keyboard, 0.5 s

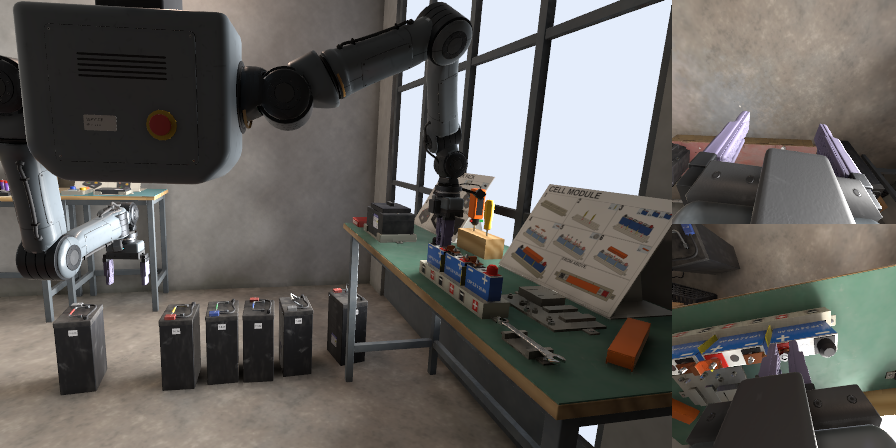R 302 240 1071, 0 100 -1, -21 1 98, 16. L -629 424 1188, 0 100 0, 100 0 6, 94. Base. Camera 1175, 1 19 98, 100 -3 0

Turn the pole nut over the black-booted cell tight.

R> x16
